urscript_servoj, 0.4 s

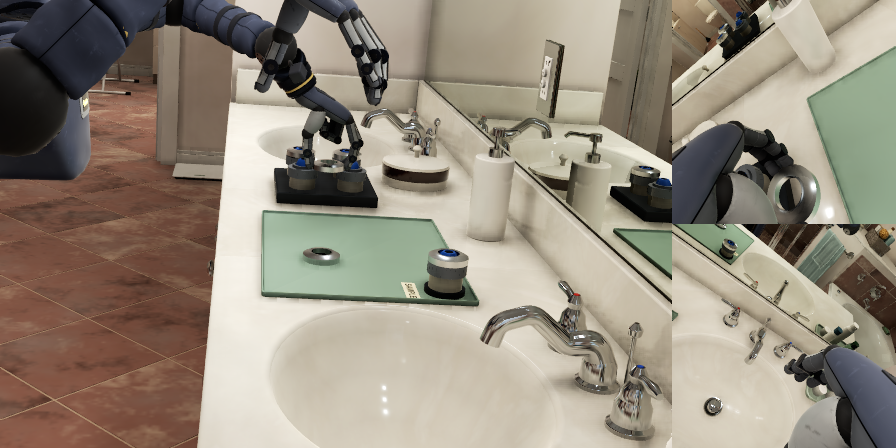R joints 85 88 -39 119 -92 102 -141, 391 -420 336, 0 0 -100, 98 -20 0, 96, tips 15 -12 123, 21 106 124, 4 106 125, -13 107 122, -28 104 102. L joints 98 56 -104 118 54 -67 74, 541 220 99, 1 0 -100, -100 -5 -1, 52, tips 15 -12 124, 24 -79 125, 6 -79 125, -10 -42 57, -21 -42 52. Torso joints 712. Base. Camera 202 -1426 497, 20 93 -29, 98 -19 8
servoj([1.4846, 1.5392, -0.6892, 2.0843, -1.6116, 1.7825, -2.4601]) # right
rq_move(0) # right
set_thumb([0.015, -0.012, 0.123]) # right
set_index([0.021, 0.106, 0.124]) # right
set_middle([0.004, 0.106, 0.125]) # right
set_ring([-0.013, 0.107, 0.122]) # right
set_little([-0.028, 0.104, 0.102]) # right
servoj([1.7127, 0.9818, -1.8216, 2.0561, 0.9476, -1.1714, 1.2967]) # left
rq_move(118) # left
set_thumb([0.015, -0.012, 0.124]) # left
set_index([0.024, -0.079, 0.125]) # left
set_middle([0.006, -0.079, 0.125]) # left
set_ring([-0.010, -0.042, 0.057]) # left
set_little([-0.021, -0.042, 0.052]) # left
set_torso([0.712])
set_base([0.000, 0.000, 0.0000])

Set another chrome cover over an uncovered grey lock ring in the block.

servoj([1.4829, 1.5409, -0.6907, 2.0847, -1.6123, 1.7799, -2.4608]) # right
servoj([1.7391, 1.2346, -1.8356, 2.1065, 0.9814, -1.1248, 1.1431]) # left
rq_move(158) # left
set_thumb([0.015, -0.020, 0.124]) # left
set_index([0.024, -0.074, 0.125]) # left
set_middle([0.006, -0.076, 0.124]) # left
set_ring([-0.010, -0.042, 0.058]) # left
set_little([-0.021, -0.041, 0.053]) # left
set_base([0.000, 0.000, 0.0001])
